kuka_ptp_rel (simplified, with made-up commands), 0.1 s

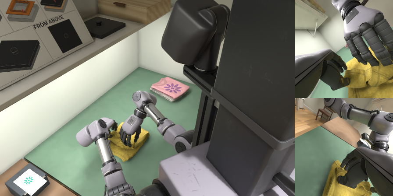R joints 47 -17 53 31 -105 -89, 566 6 64, -3 8 -100, -33 94 8, 25, tips 15 27 124, 22 67 125, 5 67 125, -13 67 122, -32 68 109. L joints 32 -7 74 37 -64 -50, 670 71 65, 27 -29 -92, -62 68 -40, 24, tips 15 -27 124, 22 -66 125, 5 -66 125, -13 -67 121, -32 -67 110. Torso joints 494. Base. Camera -161 290 938, 71 -36 -61, -44 -90 1

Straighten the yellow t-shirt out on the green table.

R: PTP_REL {A1 -0.11, A2 0.17, A3 0.68, A4 0.48, A5 -0.33, A6 0.30}
R: GRIP(28.3)
R: SET_thumb({thumb_x 0.0, thumb_y 2.8, thumb_z 0.0})
R: SET_index({index_x 0.1, index_y -1.7, index_z 0.0})
R: SET_middle({middle_x 0.0, middle_y -1.8, middle_z 0.0})
R: SET_ring({ring_x -0.1, ring_y -1.8, ring_z 0.0})
R: SET_little({little_x 0.7, little_y -1.8, little_z 0.0})
L: PTP_REL {A1 1.24, A2 -0.96, A3 -0.73, A4 -3.35, A5 -1.95, A6 1.42}
L: GRIP(27.4)
L: SET_thumb({thumb_x 0.0, thumb_y -1.8, thumb_z 0.0})
L: SET_index({index_x 0.1, index_y 1.8, index_z 0.0})
L: SET_middle({middle_x 0.0, middle_y 1.8, middle_z 0.0})
L: SET_ring({ring_x -0.1, ring_y 1.7, ring_z 0.0})
L: SET_little({little_x 0.7, little_y 1.6, little_z 0.0})
